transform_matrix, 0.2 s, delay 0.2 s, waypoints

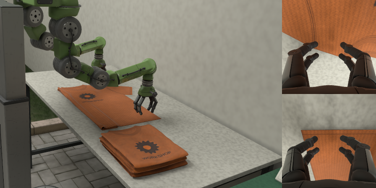R 554 -240 57, 0 0 -100, -99 11 0, 58, tips 18 -37 146, 18 37 147, -18 37 147, -18 -37 147. L 621 346 57, 0 0 -100, -99 11 0, 58, tips 19 37 146, 18 -37 146, -18 -37 146, -18 37 147. Base. Camera -613 -1524 775, 62 71 -34, 77 -64 8
right matrix: -0.106 -0.994 0.004 0.554 -0.994 0.106 0.003 -0.240 -0.003 -0.004 -1.000 0.057; gripper: 0.058; thumb: 0.018 -0.037 0.146; index: 0.018 0.037 0.147; middle: -0.018 0.037 0.147; ring: -0.018 -0.037 0.147
left matrix: -0.111 -0.994 0.001 0.621 -0.994 0.111 0.001 0.346 -0.001 -0.001 -1.000 0.057; gripper: 0.058; thumb: 0.019 0.037 0.146; index: 0.018 -0.037 0.146; middle: -0.018 -0.037 0.146; ring: -0.018 0.037 0.147
base: 0.000 0.000 0.000

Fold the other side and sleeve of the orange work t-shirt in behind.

right matrix: -0.106 -0.994 0.003 0.552 -0.994 0.106 0.003 -0.241 -0.004 -0.003 -1.000 0.053; thumb: 0.018 -0.037 0.147; index: 0.018 0.038 0.147
left matrix: -0.111 -0.994 0.001 0.621 -0.994 0.111 0.001 0.346 -0.001 -0.001 -1.000 0.053; gripper: 0.059; index: 0.018 -0.037 0.147; middle: -0.018 -0.038 0.146
